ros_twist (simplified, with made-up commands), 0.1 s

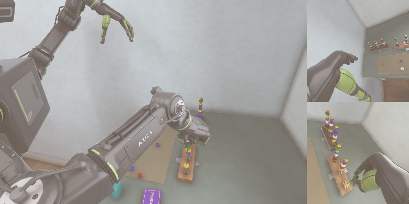R 597 -222 153, -3 17 -98, 99 17 0, 2, tips 15 33 125, 16 58 126, 7 44 70, -10 41 62, -21 40 56. L 425 141 438, 0 0 -100, -100 0 0, 96, tips 15 12 123, 21 -106 124, 4 -106 125, -13 -107 122, -28 -104 102. Base. Camera 393 -632 544, 19 86 -47, 97 -24 -4

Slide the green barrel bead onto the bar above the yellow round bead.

right_twist: {linear: {x: -0.001, y: 0.000, z: -0.077}, angular: {x: 0.00, y: 0.00, z: 0.00}}
right_gripper: {position: 0.000}
right_thumb: {thumb_x: 0.000, thumb_y: 0.000, thumb_z: 0.000}
right_index: {index_x: 0.000, index_y: 0.000, index_z: 0.000}
right_middle: {middle_x: 0.000, middle_y: 0.000, middle_z: 0.000}
right_ring: {ring_x: 0.000, ring_y: 0.000, ring_z: 0.000}
right_little: {little_x: 0.000, little_y: 0.000, little_z: 0.000}
left_twist: {linear: {x: 0.000, y: 0.000, z: 0.000}, angular: {x: 0.00, y: 0.00, z: 0.00}}
left_gripper: {position: 0.096}
left_thumb: {thumb_x: 0.000, thumb_y: 0.000, thumb_z: 0.000}
left_index: {index_x: 0.000, index_y: 0.000, index_z: 0.000}
left_middle: {middle_x: 0.000, middle_y: 0.000, middle_z: 0.000}
left_ring: {ring_x: 0.000, ring_y: 0.000, ring_z: 0.000}
left_little: {little_x: 0.000, little_y: 0.000, little_z: 0.000}
cmd_vel: {linear: {x: 0.000, y: 0.000}, angular: {z: 0.00}}
